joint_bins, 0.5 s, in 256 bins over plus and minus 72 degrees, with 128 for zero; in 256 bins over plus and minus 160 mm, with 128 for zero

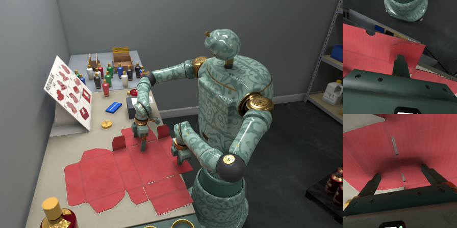R joints 79 32 -85 104 97 -103 103, 482 -121 17, 16 0 -99, -1 100 0, 110. L joints 85 40 -97 127 101 -91 115, 350 105 23, 0 -14 -99, 0 99 -14, 0. Torso joints 336. Base. Camera 731 879 875, -33 -76 -56, -92 39 1

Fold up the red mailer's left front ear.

128 128 128 128 128 128 128 255 143 137 123 142 144 115 138 1 128 128 128 128
